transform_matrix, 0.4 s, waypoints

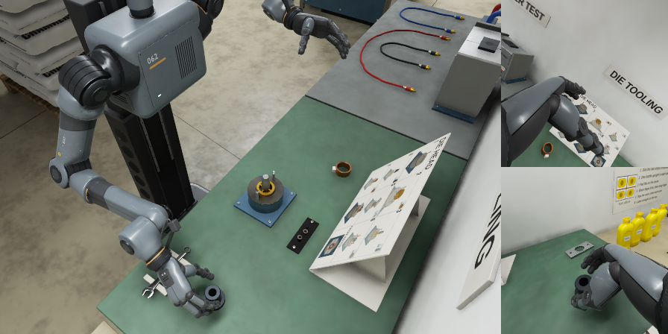R 516 -365 59, 50 49 -71, 71 -71 1, 57, tips 16 10 123, 27 83 124, 6 83 125, -13 41 67. L 468 229 404, 61 -75 -27, -78 -62 -3, 96, tips 17 13 122, 29 -106 123, 6 -107 125, -18 -107 121. Base. Camera 812 -577 918, -39 52 -76, 82 57 -3
right matrix: 0.500 0.706 0.502 0.516 0.509 -0.709 0.489 -0.365 0.701 0.011 -0.713 0.059; gripper: 0.057; thumb: 0.016 0.010 0.123; index: 0.027 0.083 0.124; middle: 0.006 0.083 0.125; ring: -0.013 0.041 0.067
left matrix: 0.142 -0.782 0.607 0.468 -0.229 -0.623 -0.748 0.229 0.963 -0.033 -0.267 0.404; gripper: 0.096; thumb: 0.017 0.013 0.122; index: 0.029 -0.106 0.123; middle: 0.006 -0.107 0.125; ring: -0.018 -0.107 0.121
base: 0.000 0.000 0.000

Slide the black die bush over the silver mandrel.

right matrix: 0.500 0.705 0.502 0.516 0.508 -0.709 0.489 -0.365 0.701 0.011 -0.713 0.043; index: 0.027 0.084 0.124; middle: 0.006 0.084 0.125
left matrix: 0.141 -0.782 0.607 0.467 -0.229 -0.623 -0.748 0.228 0.963 -0.034 -0.267 0.404
